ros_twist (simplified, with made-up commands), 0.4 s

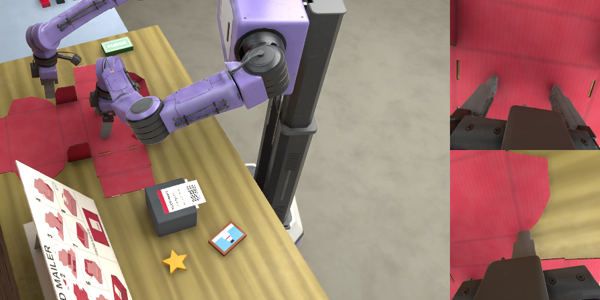R 646 -94 829, 8 11 -99, 22 -97 -8, 0. L 488 3 798, 22 4 -97, 18 -98 0, 92. Base. Camera 328 1120 2044, -13 -61 -78, -99 12 7

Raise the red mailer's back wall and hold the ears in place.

right_twist: {linear: {x: -0.049, y: -0.011, z: 0.060}, angular: {x: 0.15, y: -0.60, z: -0.01}}
right_gripper: {position: 0.000}
left_twist: {linear: {x: 0.000, y: 0.000, z: 0.000}, angular: {x: 0.00, y: 0.00, z: 0.00}}
left_gripper: {position: 0.092}
cmd_vel: {linear: {x: 0.000, y: 0.000}, angular: {z: 0.000}}
